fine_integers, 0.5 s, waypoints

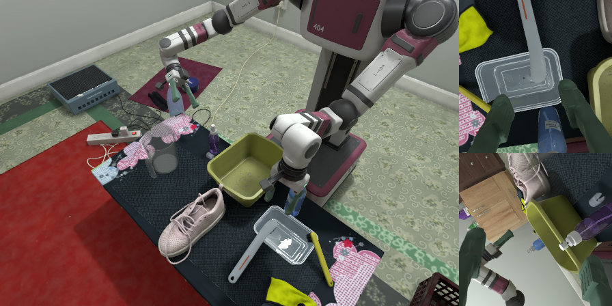R 404 -368 208, 37 85 -38, -73 1 -69, 100. L 515 148 211, 18 0 -98, 6 -100 1, 50. Camera 893 315 864, -48 -45 -76, -68 73 0
40377,-36849,20793,-16504,10689,2071,10000,51486,14827,21057,31276,898,2802,4997

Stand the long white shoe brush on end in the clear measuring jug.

40381,-36843,20746,-16506,10688,2069,10000,52299,14524,13063,31203,1029,3286,4997
